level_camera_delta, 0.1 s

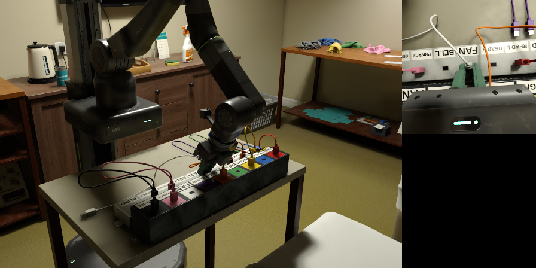R 8 502 954, -32 88 36, 75 0 67, 15. Base. Camera 566, 0 38 93, 100 0 0

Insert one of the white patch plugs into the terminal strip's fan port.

R499501500500500500511
